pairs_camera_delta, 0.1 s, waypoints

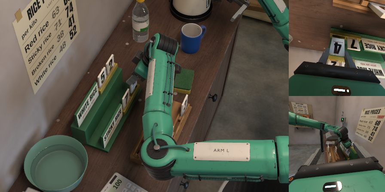R 246 -294 1497, -61 67 -43, -77 -62 13, 110. L -37 -70 1561, -46 38 80, -38 73 -57, 49. Camera 1316, 0 -61 -79

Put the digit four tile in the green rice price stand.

R: position x=+0 y=+0 z=+0 rotation rx=+0.1 ry=-0.1 rz=+0.0 | L: position x=-1 y=+3 z=+5 rotation rx=-0.1 ry=+0.4 rz=+0.5 grip=-11
